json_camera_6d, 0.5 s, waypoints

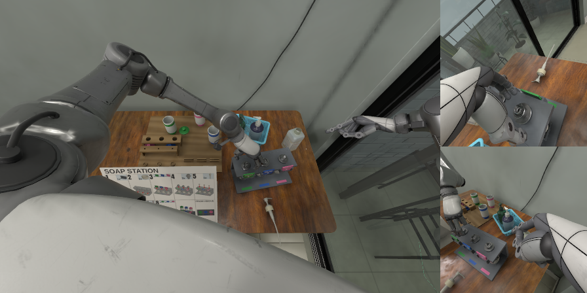R 452 -15 651, -48 70 53, -43 -71 56, 0, tips 27 85 103, 30 114 134, 5 43 70, -11 40 63. L 113 68 762, 0 52 85, -92 -34 21, 68, tips 12 -8 134, 26 -93 135, 7 -93 136, -10 -44 71. Base. Head 22 58. Camera 847, 0 -53 -85
{"right": {"position": [0.452, -0.015, 0.651], "rotation": [-0.768, -0.040, -0.639, -0.425, -0.714, 0.556], "gripper": 0.000, "thumb": [0.027, 0.085, 0.103], "index": [0.030, 0.114, 0.134], "middle": [0.005, 0.043, 0.070], "ring": [-0.011, 0.040, 0.063]}, "left": {"position": [0.113, 0.068, 0.762], "rotation": [-0.403, 0.781, -0.476, -0.915, -0.342, 0.213], "gripper": 0.068, "thumb": [0.012, -0.008, 0.134], "index": [0.026, -0.093, 0.135], "middle": [0.007, -0.093, 0.136], "ring": [-0.010, -0.044, 0.071]}, "base": [0.000, 0.000, 0.000], "head": [0.382, 1.014]}

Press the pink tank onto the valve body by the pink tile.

{"right": {"position": [0.452, -0.016, 0.651], "rotation": [-0.768, -0.040, -0.639, -0.425, -0.714, 0.556], "gripper": 0.000, "thumb": [0.027, 0.086, 0.102], "index": [0.031, 0.118, 0.132], "middle": [0.006, 0.043, 0.070], "ring": [-0.011, 0.040, 0.064]}, "left": {"position": [0.103, 0.044, 0.753], "rotation": [-0.350, 0.801, -0.486, -0.937, -0.298, 0.184], "gripper": 0.068, "thumb": [0.012, -0.008, 0.134], "index": [0.026, -0.093, 0.136], "middle": [0.007, -0.093, 0.136], "ring": [-0.010, -0.044, 0.071]}, "base": [0.000, 0.000, -0.001], "head": [0.381, 1.014]}
